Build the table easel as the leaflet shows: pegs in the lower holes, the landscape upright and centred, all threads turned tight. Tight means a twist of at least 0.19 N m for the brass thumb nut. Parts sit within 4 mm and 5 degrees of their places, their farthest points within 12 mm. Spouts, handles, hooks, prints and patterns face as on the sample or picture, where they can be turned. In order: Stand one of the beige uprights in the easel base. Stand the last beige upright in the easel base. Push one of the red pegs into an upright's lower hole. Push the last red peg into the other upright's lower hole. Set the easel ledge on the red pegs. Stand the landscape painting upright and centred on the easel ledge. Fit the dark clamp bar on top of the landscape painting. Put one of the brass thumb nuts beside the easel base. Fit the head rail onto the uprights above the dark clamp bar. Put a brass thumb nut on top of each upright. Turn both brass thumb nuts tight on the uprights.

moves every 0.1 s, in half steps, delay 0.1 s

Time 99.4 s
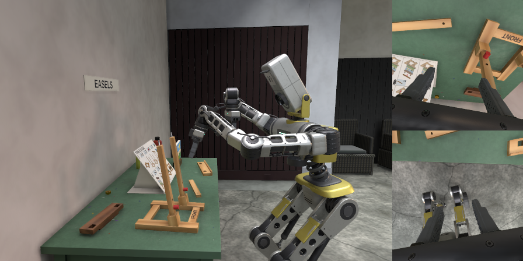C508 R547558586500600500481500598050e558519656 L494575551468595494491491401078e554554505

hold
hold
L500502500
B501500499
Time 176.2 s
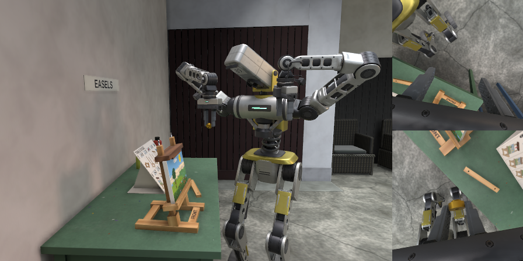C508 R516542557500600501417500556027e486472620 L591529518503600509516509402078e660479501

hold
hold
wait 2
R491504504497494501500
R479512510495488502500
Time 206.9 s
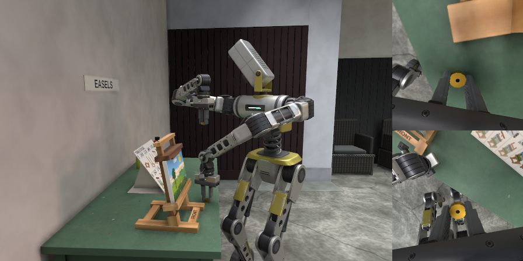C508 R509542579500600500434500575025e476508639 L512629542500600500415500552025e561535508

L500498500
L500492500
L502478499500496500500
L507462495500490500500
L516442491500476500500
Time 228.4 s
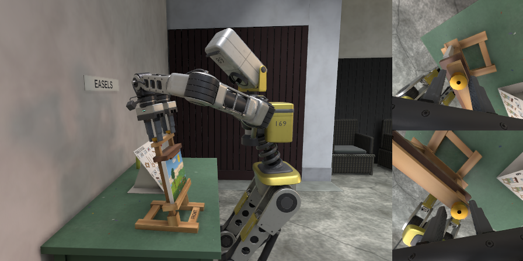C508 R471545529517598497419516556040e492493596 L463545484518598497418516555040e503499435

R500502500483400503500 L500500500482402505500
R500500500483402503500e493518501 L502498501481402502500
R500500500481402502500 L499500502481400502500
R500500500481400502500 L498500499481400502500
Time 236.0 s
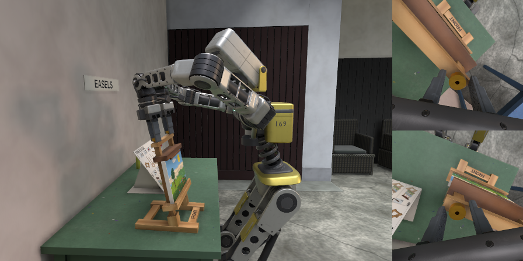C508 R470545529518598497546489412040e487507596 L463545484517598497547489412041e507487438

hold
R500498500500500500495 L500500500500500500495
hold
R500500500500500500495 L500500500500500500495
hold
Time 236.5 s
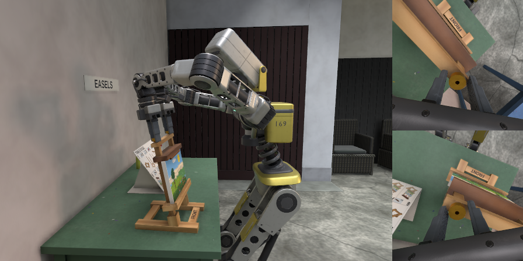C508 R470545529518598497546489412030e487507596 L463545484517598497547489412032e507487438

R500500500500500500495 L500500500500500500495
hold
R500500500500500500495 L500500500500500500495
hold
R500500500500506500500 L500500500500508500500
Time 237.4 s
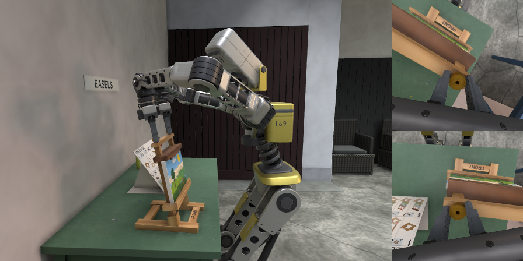C508 R470545529518598497501497400027e488505596 L463545484518598497499497400027e506490437

R500500500517594497500e505482503 L500500500517600497500
R500500500515594496500 L500500500517600497500
R500500500517594497500 L500500500518600500500e497512496
R500500500517594497500 L500500500518600500500
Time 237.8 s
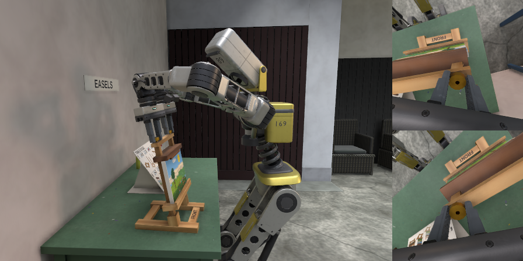C508 R470545529518598497436510424027e489501596 L463545484518598497431511428027e505494436

R500500500516594499500e506478501 L500500500516600499500
R500500500516594499500 L498500499516600499500
R500500500514594498500 L500500500519600498500e497510496
R500500500515594496500 L500500500519600498500
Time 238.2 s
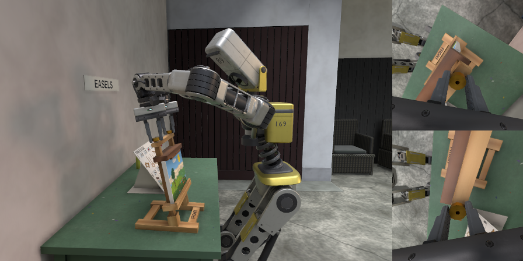C508 R471545529518598497403517485027e490497596 L463545484518598497402518497027e504497435

R500500500517594497500e508478497 L500500500518600500500
R500500500517592497500 L498500499518600500500
R500500500517592497500 L500500500519600498500e499510497
R500500500517594497500e511476496 L500500500519600498500
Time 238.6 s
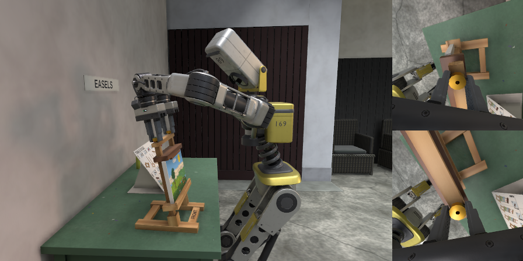C508 R471545529518598497417517554027e492493596 L463545484518598497427515567027e503500435

R500500500517594497500 L500500500519600498500
R500500500517594497500 L500500500519598498500
R500500500517594497500e512476494 L500500500519598498500e496510498
R500500500517594497500 L500500500519600498500
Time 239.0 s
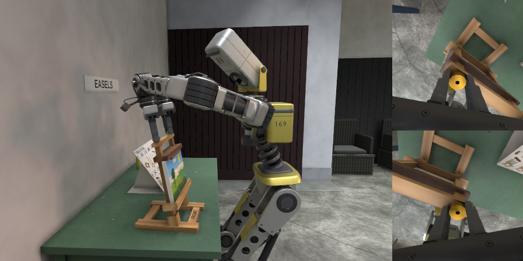C508 R470545529518598497473508596027e494488595 L463545484518598497493504600027e502502434

R500498500517594497500 L500498500518600500500
R500498500514586498514e514476494 L500500500516594499513e498508499
R500498500509554500500 L500500500510558498500
L500498500504520500500
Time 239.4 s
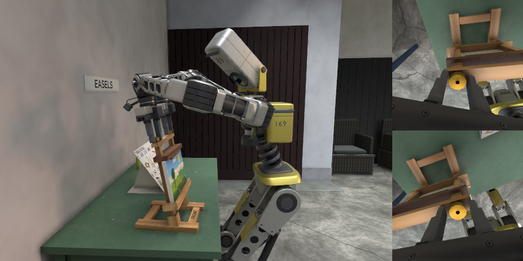C508 R471545529517598497531498595041e496484593 L463545484518598497553493585040e502504434

hold
R500502500498492499500 L500500500497492501500
R500500500493458501500 L500500500491456500500
R500500500486422502500e489518508 L500500500486418502500
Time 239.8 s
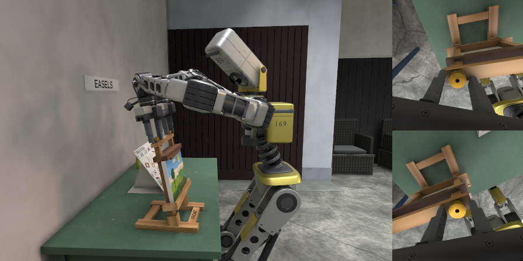C508 R471545529517598497519500598041e496485594 L463545484518598497542495591040e502504434

R500500500483406503500 L500502500483400503500
R500500500483404503500 L500500500480396504500e504486502
R500500500483402503500 L499500502481396502500
R500500500483402503500e491520505 L500500500481396502500e504484502
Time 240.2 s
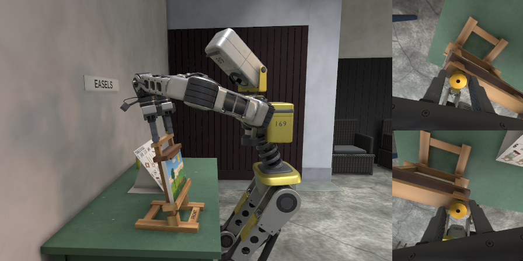C508 R471545529518598497450512586041e493490595 L463545484517598497467509594040e503502434

R500500500483402503500 L500500500481396502500
R500500500483402503500 L500500500480396504500
R500502500483402503500e494520504 L500500500481396502500e505484503
R500500500483404503500 L500500500481396502500
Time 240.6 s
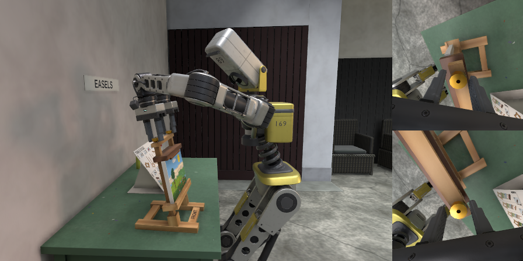C508 R470545529518598497405518527041e491495596 L463546484518598497411517541040e504499435

R500500500483404503500 L500498500480396504500
R500500500481402502500e494518504 L500500500481396502500e505484503
R500500500482402505500 L500500500481396502500
R500500500482402505500 L500500500480396504500
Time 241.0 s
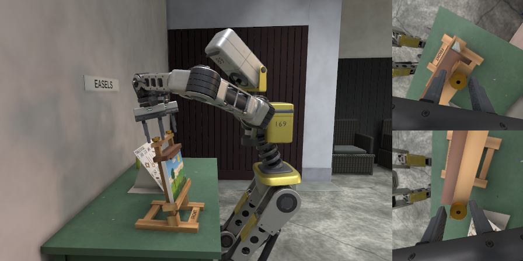C508 R470545529517598497412514455041e490499597 L463545484518598497408515463040e505495435

R500500500483402503500e494518499 L500500500481396502500e505484503
R500500500483402503500 L500500500483396503500
R500500500483402503500 L500500500482396505500
R500502500483402503500e496514498 L500500500481398502500e505480507
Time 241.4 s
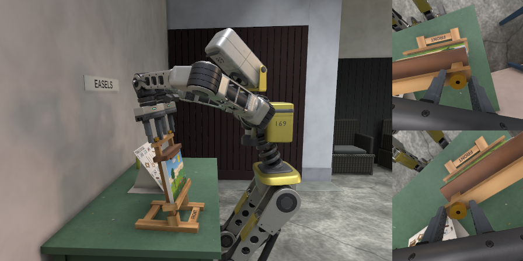C508 R471545529518598497466503406041e488504596 L463545484517599497461504408040e506492436

R500500500483402503500 L499500502481398502500
R501500498483402503500 L500500500480396504500
R500500500483404503500e498514499 L500500500481396502500e507480508
R500500500483410503500 L500500500483402503500
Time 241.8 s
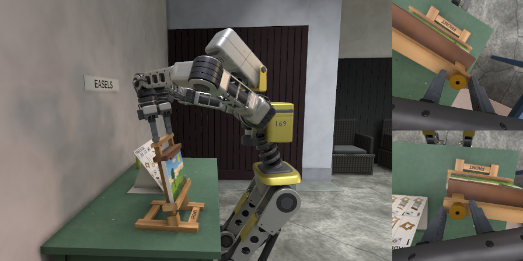C508 R471545529518598497538490408041e488507596 L463546484518598497537490408040e507488438

R500500500488444501500 L500498500490440502500
R500500500496480500500 L500500500497480501500
R500500500
R500500500500500500495 L500500500500500500495
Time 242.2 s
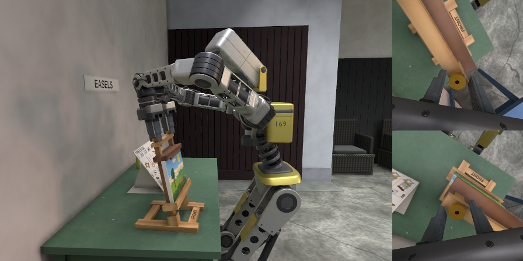C508 R470545529518598497560486421041e487508596 L463545484517598497561487422040e507487438

hold
R500500500500500500495 L500500500500500500495
hold
R500500500500500500495 L500500500500500500495
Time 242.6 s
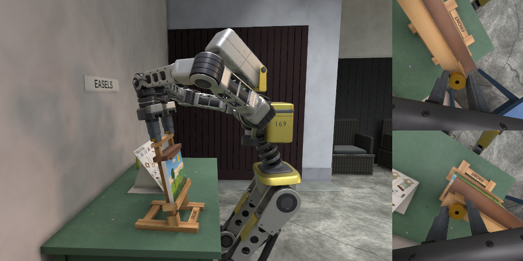C508 R470545529518598497560486421031e487508596 L463545484517598497561487422031e507487438

hold
R500500500500500500495 L500500500500500500495
hold
R500500500502506501500 L500500500500508500500
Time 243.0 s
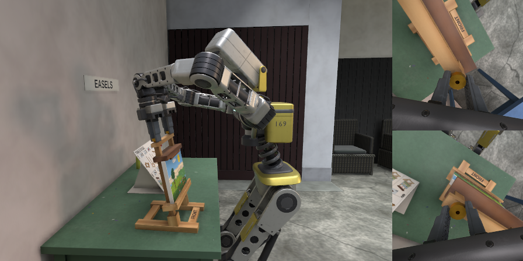C508 R470545529518598497560486421027e487508596 L463545484517598497561487422026e507487438

R500500500507540499500 L500500500507544499500
R500500500514576498500e504484502 L500500500514582498505e496512494
R500500500517590497500 L500500500517600497500
R500500500517592497500 L500500500519604498500
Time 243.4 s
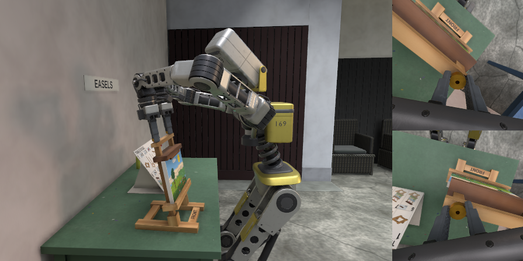C508 R470545529518598497518494402027e488506596 L463545484517598497514495401026e506489437

R500500500517594497500e504482502 L500500500519604498500e496516494
R500500500517594497500 L500500500519604498500
R500500500517594497500 L500500500519604498500
R500500500517594497500e505482503 L498500499519604498500e495514497
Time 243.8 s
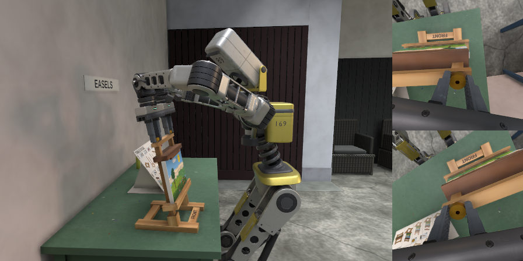C508 R470545529518598497450506414027e489502596 L463545484518598498440509420026e505494436

R500500500517594497500 L498500499518604500500
R500500500517594497500 L500500500518604500500
R500500500517594497500e506480501 L500500500518604500500e496512498
R500500500516592499500 L500500500518604500500
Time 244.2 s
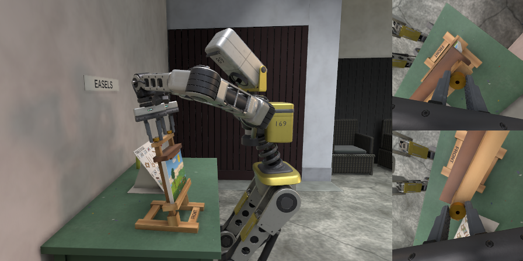C508 R470545529518598497406516469027e490498596 L463545484518598498402518488026e504497435

R500500500516592499500 L500500500518604500500
R500500500517594497500e507480499 L498500499518604500500e496512498
R500500500517594497500 L498500499518604500500
R500500500516594499500e510476498 L498500499520604501500
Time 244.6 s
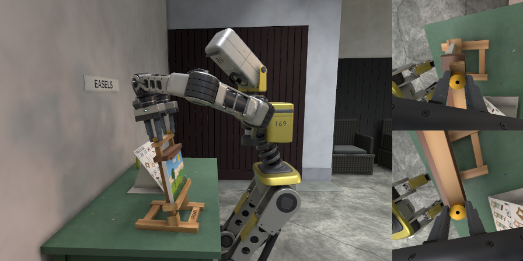C508 R471545529518598497409518539027e491494596 L463545484519598497423516562026e503500435

R500500500516594499500 L498500499520604501500e499510497
R500500500517594497500 L499500502520604501500
R500500500517594497500 L499500502521604499500
R500500500517594497500e512476494 L499500502521604499500e499510497
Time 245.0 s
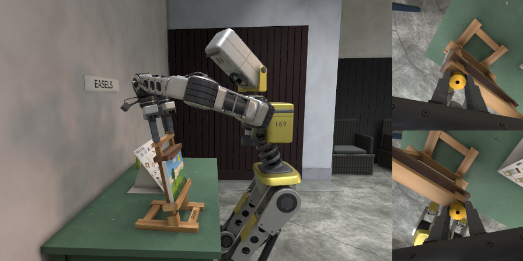C508 R471545529518598497458510590027e493490595 L463545484518598496491505599025e502503434

R500500500517592497500 L500498500521604499500
R500500500514586498500 L500498500518596500500
R500500500510554498500e509484495 L498498499512560499500
R500498500503520499500 L500498500504522500500
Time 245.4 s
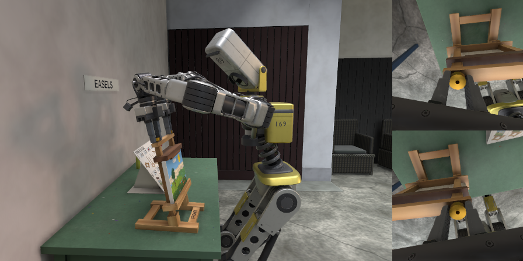C508 R470545529518598497514500599027e495485594 L463546484518598497553493585025e502505434

L500498500
hold
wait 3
R500496500 L502498501
hold
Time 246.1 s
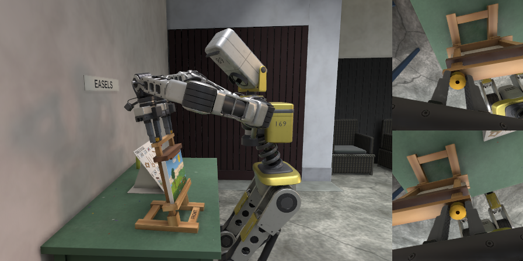C508 R470545529518598497516500599027e496485594 L463545484518598497554493584025e502505434

hold
hold
R500496500500500500514 L499498502500500500515
hold
L500498500
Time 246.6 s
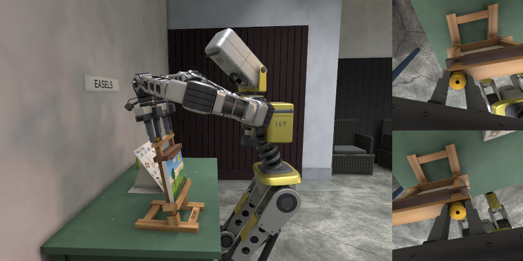C508 R470545529518598497516500599041e496485594 L463545484518598497554493584040e501505434

hold
R500502500496480500500 L500500500496476500500
R500502500490442502500 L500500500488436503500e504488500
R500500500485416504500 L500500500483408503500
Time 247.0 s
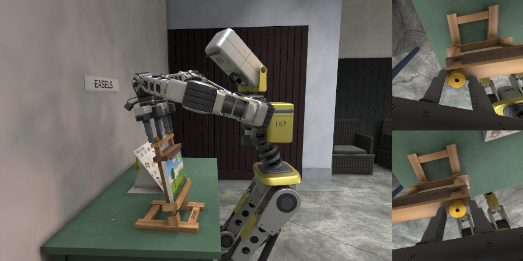C508 R470545529518598497495504600041e495487594 L463545484517598497534497594040e502504434

R500500500483408503500e489520508 L500500500483398503500
R500500500483408503500 L500500500483396503500
R500500500483408503500 L500500500481396502500e507484499
R500500500485408504500 L500500500481398502500
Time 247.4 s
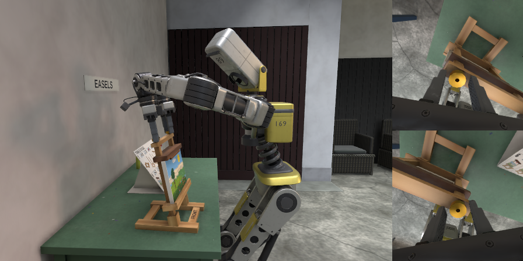C508 R470545529517598496439514578041e492492596 L463545484517598497468508594040e503501434

R500500500485408504500e493518501 L500500500480398504500
R500502500483406503500 L500500500481396502500
R500500500483406503500 L502500501481396502500e505482503
R500500500485408504500 L500500500481398502500
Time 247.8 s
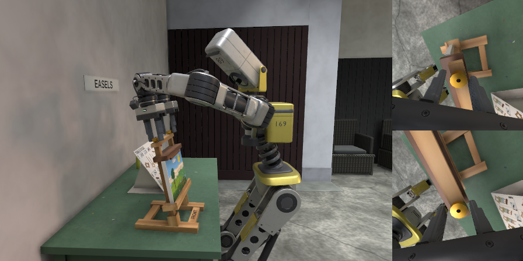C508 R470545529518598496403518518041e490496596 L463545484517598497411517542040e504498435

R500500500485408504500e496514500 L500500500481398502500
R500500500483408503500 L500500500481398502500
R500500500483408503500 L500500500480398504500
R500500500485406504500e496516498 L500500500480396504500e508480502
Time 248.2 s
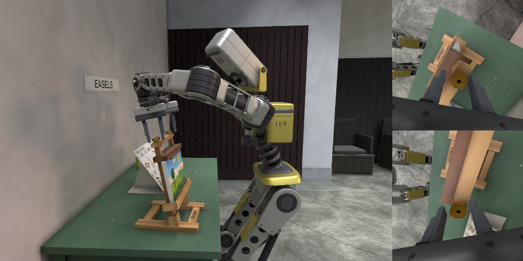C508 R470545529518598496414513450041e489501597 L463545484518598497407515466040e504496435

R500500500485406504500 L500500500483396503500
R500500500483408503500 L500498500483398503500
R500502500483408503500e496514498 L500500500481398502500e504482506
R500500500485408504500 L500500500481396502500
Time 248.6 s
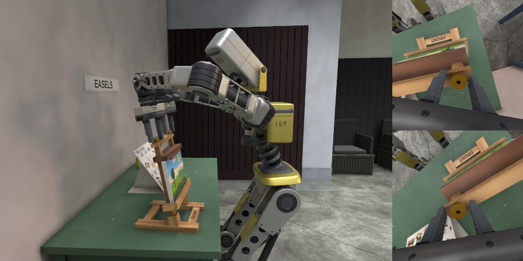C508 R470545529518598496467502406041e488504596 L463545484517598497458504409040e506491436

R503498499483408503500 L500500500481396502500
R500500500483408503500e496512498 L500500500481398502500e505482507
R500502500483406503500 L499500502482398505500
R500500500488428503500 L500500500485420504500
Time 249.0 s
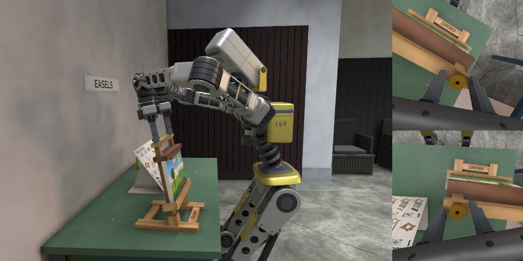C508 R470545529518598496536490407041e487507596 L463545484518598497534491406040e507488438

R500500500495466502500 L500500500493462501500e505490504
hold
R500500500500500500500
R500500500500500500495 L500500500500500500495
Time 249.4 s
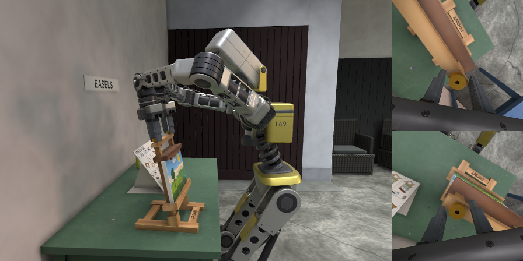C508 R470545529517598497557487419041e487508596 L463545484517598497558487419040e507486438

hold
R500500500500500500495 L500500500500500500495
hold
R500500500500500500495 L501500498500500500495
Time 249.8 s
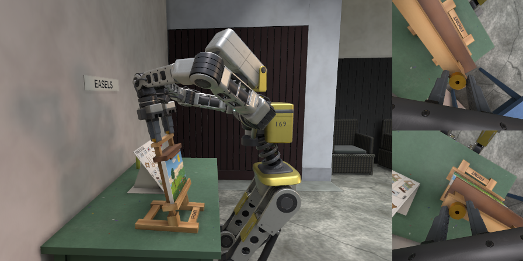C508 R470545529517598497557487419031e487508596 L463545484517598497558487419031e507486438

hold
R501500498500500500495 L500500500500500500495
hold
R500500500503522499500 L500500500504524500500
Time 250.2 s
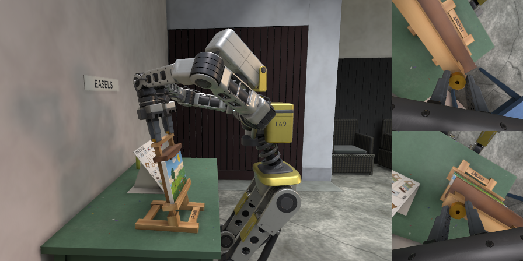C508 R470545529517598497556488418027e487508596 L463545484517598497556488418027e507487438

R500500500510560498500e503486504 L500500500512564497500
R500500500515586496500 L500500500517592497500
R500500500517594497500 L500500500517602497500e494516495
R500500500517594497500 L500500500519604498500
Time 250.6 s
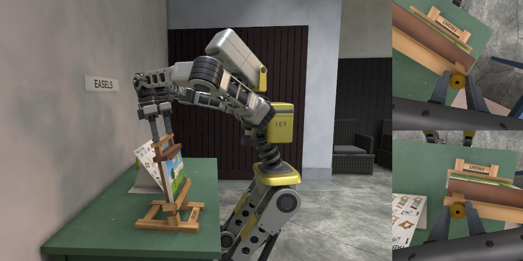C508 R470545529517598497505496400027e488505596 L463545484517598497501497400027e506490437

R500500500515594496500e504482502 L500500500519604498500e495514496
R500500500515594496500 L500500500517602497500
R500500500515594496500 L500500500517602497500
R500500500517596497500e504482500 L498500499519604498500e495514496
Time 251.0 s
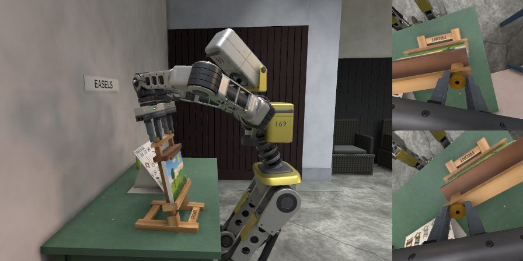C508 R470545529518598497439509421027e489502596 L463545484518598497431510428027e505494436

R500500500517596497500 L500500500519604498500
R500500500517594497500 L500500500518602500500
R500500500517594497500e506480501 L499500502518602500500e499512497
R500500500517594497500 L499500502519604498500
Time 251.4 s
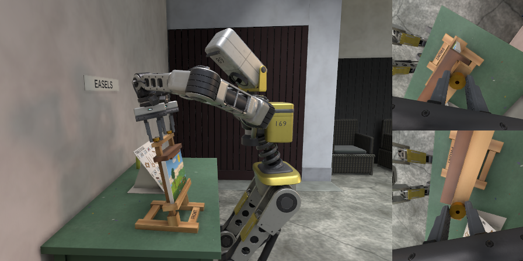C508 R470545529518598497403517483027e490498596 L463545484518598497402518499027e504497435

R500500500516594499500 L500500500519604498500
R500500500516594499500e507478499 L500500500519602498500e497512496
R500500500517596497500 L500500500519602498500
R500500500517594497500e511476496 L500500500521604499500
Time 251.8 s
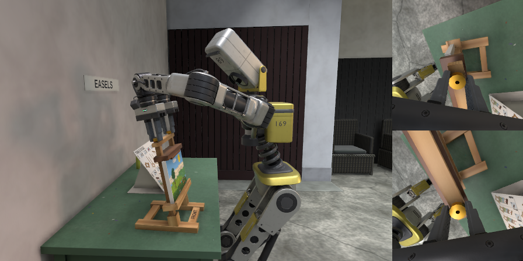C508 R471545529518598497417517553027e491494596 L463545484518598496431515570027e503500435

R500500500517594497500 L500500500521604499500e499510497
R500498500517594497500 L500500500521602499500
R500498500517594497500 L499500502519602498500
R500498500517594497500e512476493 L500500500519602498500e498512499
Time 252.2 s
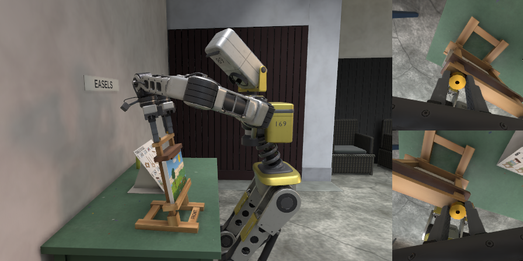C508 R470545529518598497472508596027e493489595 L463545484518598496501503600027e502503434

R500498500517596497500 L500500500521604499500
R500498500512574497514 L500498500516580499513
R500498500505534498500 L500500500507538499500
R500498500502508501500
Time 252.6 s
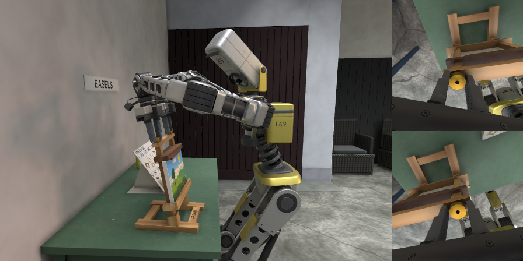C508 R470545529518598497522499597041e495486594 L463545484517598497554493584040e502505434

L500500500
R500502500496478500500 L500500500496476500500
R500502500488438501500e493512505 L500500500488432501500e504486500
R500500500483410503500 L500500500483402503500
